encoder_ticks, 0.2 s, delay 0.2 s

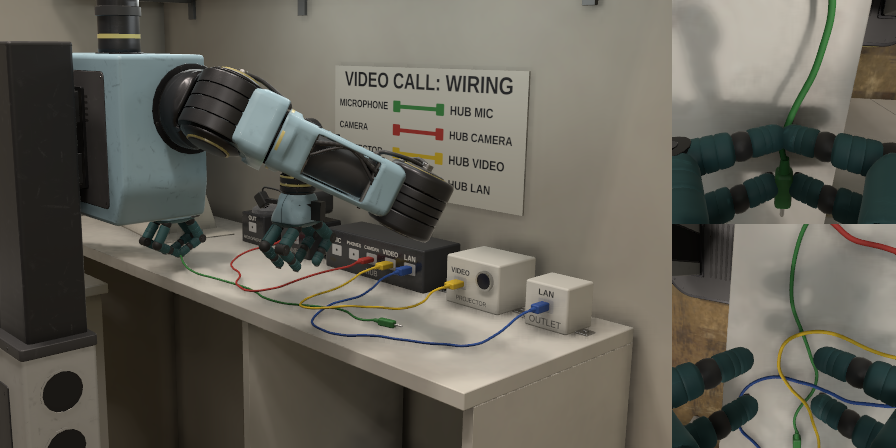R joints 58 36 -74 129 68 -103 75, 320 -77 927, -1 0 -100, 98 20 -1, 35, tips 19 -26 110, 19 26 110, -19 26 110, -19 -26 110. L joints 21 87 -46 137 69 -75 53, 308 298 877, 0 0 -100, -100 -3 0, 0, tips 19 5 108, 19 -6 108, -19 -11 107, -19 10 107. Torso joints 723. Base. Camera -564 -1172 1297, 65 73 -20, 75 -66 0
2707,2457,1209,3514,2819,877,2905,35,19,-26,110,19,26,110,-19,26,110,-19,-26,110,2287,3032,1524,3602,2833,1189,2654,0,19,5,108,19,-6,108,-19,-11,107,-19,10,107,723,0,0,2048

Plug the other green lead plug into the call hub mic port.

2732,2367,1151,3459,2800,899,2949,35,19,-26,110,19,26,110,-19,25,110,-19,-26,110,2292,3336,1410,3602,2973,1456,2445,0,19,-8,96,19,12,89,-19,8,90,-19,-8,90,722,0,0,2048
